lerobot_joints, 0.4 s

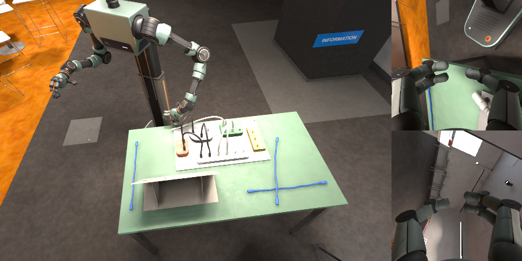R joints -14 11 129 51 -31 -59, 532 -161 421, 90 44 -1, -17 36 92, 23, tips 0 -20 129, 12 19 131, -12 20 131. L joints -45 45 94 99 -52 -100, 184 311 56, 13 -67 -73, -36 65 -67, 27, tips 0 23 129, 12 -21 130, -12 -21 130. Torso joints 887. Base. Camera 988 961 1188, -55 -29 -78, -43 90 -4
{"right_j1.pos": -14.0, "right_j2.pos": 10.7, "right_j3.pos": 128.5, "right_j4.pos": 51.0, "right_j5.pos": -30.6, "right_j6.pos": -59.2, "right_grip.pos": 18, "right_thumb_x.pos": 0.0, "right_thumb_y.pos": -20.4, "right_thumb_z.pos": 129.4, "right_index_x.pos": 11.5, "right_index_y.pos": 19.5, "right_index_z.pos": 131.0, "right_middle_x.pos": -11.5, "right_middle_y.pos": 19.7, "right_middle_z.pos": 130.9, "left_j1.pos": -44.8, "left_j2.pos": 44.8, "left_j3.pos": 94.4, "left_j4.pos": 99.3, "left_j5.pos": -51.7, "left_j6.pos": -100.5, "left_grip.pos": 21, "left_thumb_x.pos": 0.0, "left_thumb_y.pos": 22.7, "left_thumb_z.pos": 129.5, "left_index_x.pos": 11.5, "left_index_y.pos": -21.1, "left_index_z.pos": 130.2, "left_middle_x.pos": -11.5, "left_middle_y.pos": -21.4, "left_middle_z.pos": 130.3, "t1.pos": 886.6, "forward.pos": 0.0, "left.pos": 0.0, "turn_left.pos": 0.0}

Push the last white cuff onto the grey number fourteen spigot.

{"right_j1.pos": -14.0, "right_j2.pos": 10.7, "right_j3.pos": 128.5, "right_j4.pos": 51.0, "right_j5.pos": -30.6, "right_j6.pos": -59.2, "right_grip.pos": 18, "right_thumb_x.pos": 0.0, "right_thumb_y.pos": -20.3, "right_thumb_z.pos": 129.4, "right_index_x.pos": 11.5, "right_index_y.pos": 19.4, "right_index_z.pos": 131.0, "right_middle_x.pos": -11.5, "right_middle_y.pos": 19.8, "right_middle_z.pos": 130.8, "left_j1.pos": -42.8, "left_j2.pos": 44.8, "left_j3.pos": 98.2, "left_j4.pos": 85.8, "left_j5.pos": -54.0, "left_j6.pos": -103.6, "left_grip.pos": 21, "left_thumb_x.pos": 0.0, "left_thumb_y.pos": 22.7, "left_thumb_z.pos": 129.5, "left_index_x.pos": 11.5, "left_index_y.pos": -21.2, "left_index_z.pos": 130.1, "left_middle_x.pos": -11.5, "left_middle_y.pos": -21.6, "left_middle_z.pos": 130.2, "t1.pos": 886.6, "forward.pos": 0.0, "left.pos": 0.1, "turn_left.pos": 0.0}
